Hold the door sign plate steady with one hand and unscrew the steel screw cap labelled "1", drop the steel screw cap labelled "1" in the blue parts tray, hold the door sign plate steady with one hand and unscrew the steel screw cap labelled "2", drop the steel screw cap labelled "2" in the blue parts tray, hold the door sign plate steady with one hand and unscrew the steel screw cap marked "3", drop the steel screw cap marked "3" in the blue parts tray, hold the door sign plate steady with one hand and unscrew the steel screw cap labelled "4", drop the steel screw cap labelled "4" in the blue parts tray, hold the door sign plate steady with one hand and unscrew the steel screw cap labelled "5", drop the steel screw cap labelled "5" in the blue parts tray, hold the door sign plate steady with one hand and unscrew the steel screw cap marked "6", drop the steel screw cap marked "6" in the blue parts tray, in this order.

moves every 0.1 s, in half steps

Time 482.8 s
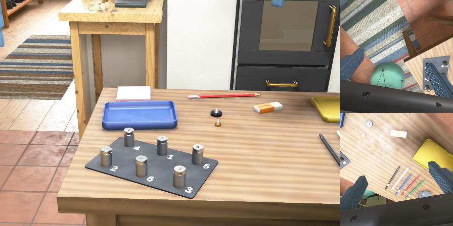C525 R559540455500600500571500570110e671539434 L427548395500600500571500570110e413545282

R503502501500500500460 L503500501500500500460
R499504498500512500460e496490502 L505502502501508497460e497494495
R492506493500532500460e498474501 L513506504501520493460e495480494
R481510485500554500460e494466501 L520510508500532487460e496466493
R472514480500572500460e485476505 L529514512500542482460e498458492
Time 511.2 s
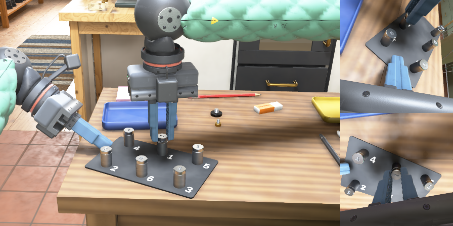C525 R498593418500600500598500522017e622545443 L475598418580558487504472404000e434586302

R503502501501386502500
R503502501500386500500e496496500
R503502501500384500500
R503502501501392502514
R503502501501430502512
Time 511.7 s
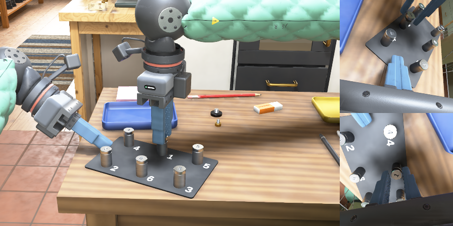C525 R498593418499600500532500595023e622545443 L475598418580559487504473404000e434585302

R503502501500474500500
R502500499
R502500499500508500500
R502500499500546500500e491492500
R503502501500588500500
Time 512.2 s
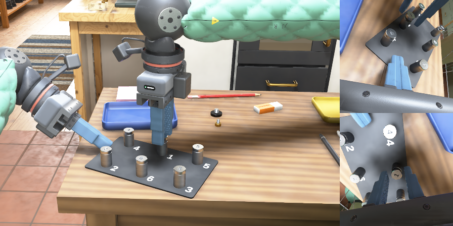C525 R498593418499600500542500591029e622545443 L475598418580558487504472404000e434585302

R503502501500612500500
R503500501498614501500
R502500499498616501500e496498500
R502502499500614500500
R502502499500616500500
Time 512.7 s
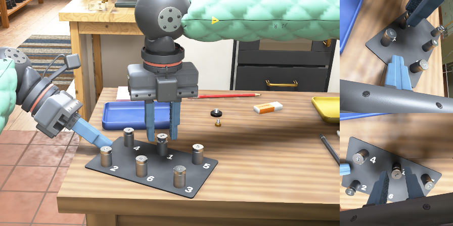C525 R498593418499600500599501511029e622545443 L475598418580559487504472404000e434585302

R503502501500614500500
R503500501500616500500e498498501
R503500501498618501500
R502502499498616501500
R503502501500614500500e496500500
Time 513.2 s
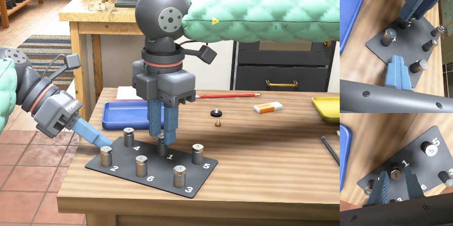C525 R498593418499600500567500425029e622546443 L475598418580559487504472404000e434585302

R502500499500614500500
R502500499500616500500
R502504499500614500500e491500500
R503502501500616500500
R503500501498614501500
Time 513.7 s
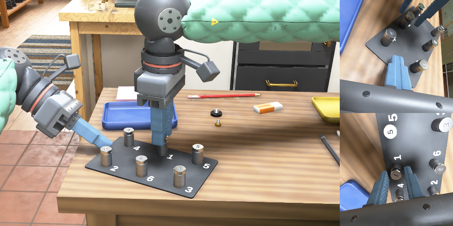C525 R498593418499600500461500408029e621546443 L475598418580558487504472404000e434585302

R503500501498614501500e496496500
R503502501500618500500
R503500501500616500500
R502502499500616500500
R502502499500618500500
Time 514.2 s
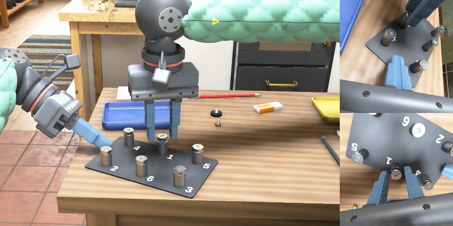C525 R498593418499600500401499488029e622547443 L475598418580559487504472404000e434585302

R502502499500616500500e491496500
R503500501498616501500
R503500501498616501500
R503502501498608501500
R503502501500570500500
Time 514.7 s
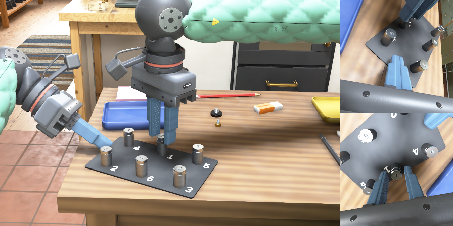C525 R498593418499600500436499576029e622547443 L475598418580559487504472404000e434586302

R503502501500528500500
hold
hold
R502500499500498500471
hold
R502502499500500500500
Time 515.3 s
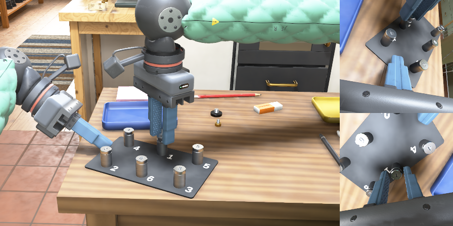C525 R498593418499600500439499579019e622547443 L475598418580559487504472404000e434586302

R503502501
R503502501500492500500
R503502501500454500500
R503502501500412500500e496494500
R503502501500390500500
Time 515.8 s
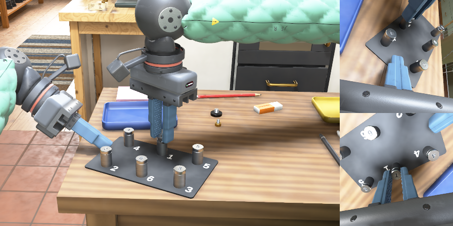C525 R498593418499600500418499557018e622547443 L475598418580559487504472404000e434585302

R503502501500384500500
R503502501502386499500e491494500
R503502501502384499500
R503502501501386502500
R503502501500384500500
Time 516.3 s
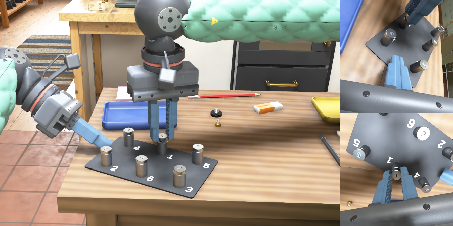C525 R498593418499600500409499458018e622546443 L475598418580559487504473404000e434585302

R503502501500384500500e491494500
R502502499501386502500
R502502499501386502500
R502502499501384502500
R502502499500382500500e496496500
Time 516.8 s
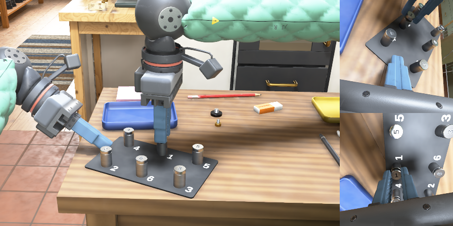C525 R498592418499600500491500400018e622546443 L475598418580559487504472404000e434585302

R502502499500384500500
R502502499500384500500
R502502499501384502500e496498500
R502502499501386502500
R502502499500384500500
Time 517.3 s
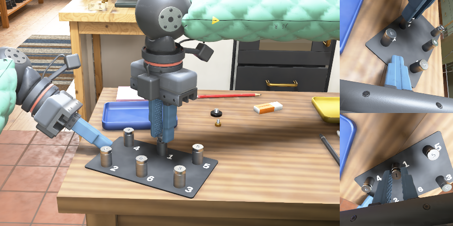C525 R498592418499600500581501442018e622545443 L475598418580559487504472404000e434585302

R502502499500384500500
R502502499501384502500e498494501
R502502499501384502500
R502502499500386500500
R502502499500384500500
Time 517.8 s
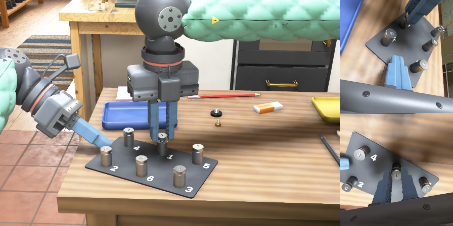C525 R498592418499600500595501532018e622545443 L475598418580558487504472404000e434585302

R504502498500386500500e498494501
R504502498500384500500
R504502498500392500515
R504502498500430500512
R504502498500472500500
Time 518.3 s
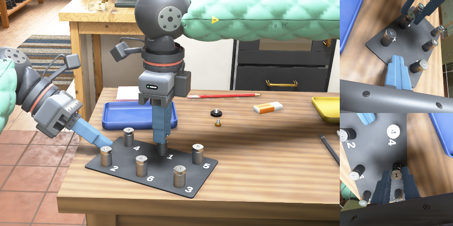C525 R498592418499600500523500597032e622545443 L475598418580558487504472404000e434585302

R503500501
R501500502500508500500
R501502502500548500500
R503502501500588500500e496498500
R503502501500610500500
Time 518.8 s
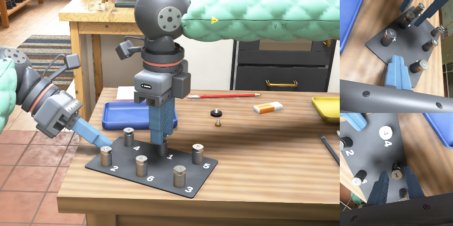C525 R498592418500600500550500587030e622545443 L475598418580559487504472404000e434585302

R503500501500616500500
R502502499500618500500e498500501
R502502499500616500500
R502502499498616501500
R503502501498616501500e496498500
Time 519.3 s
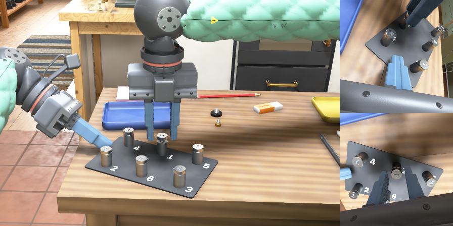C525 R498593418500600500600500501030e621545443 L475598418580559487504472404000e434585302

R503500501500618500500
R503500501500618500500
R502502499500616500500
R503502501500616500500
R502502499500612500500e498496501
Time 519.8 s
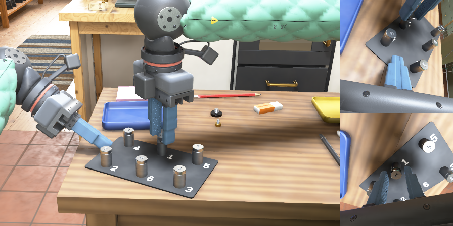C525 R498592418500600500551500414030e621546443 L475598418580559487504472404000e434585302

R503500501500618500500
R503500501500616500500
R502502499500616500500
R502502499500616500500e498498501
R503500501500614500500
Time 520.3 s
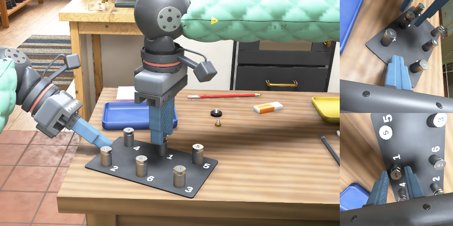C525 R498592418500600500451500413030e621546443 L475598418580559487504472404000e434585302

R503500501500616500500
R502502499500614500500
R502502499500616500500e498500501
R503502501500616500500
R503500501500616500500
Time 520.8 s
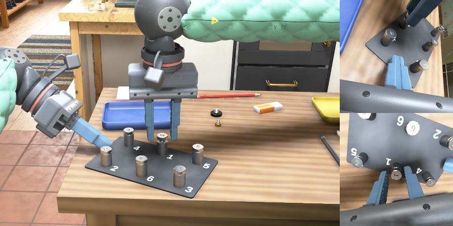C525 R498592418500600500400500499030e621546443 L475598418580558487504472404000e434585302

R502500499498614501500
R502502499498618501500e496498500
R503502501500610500500
R503502501500570500500
R502502499500526500500
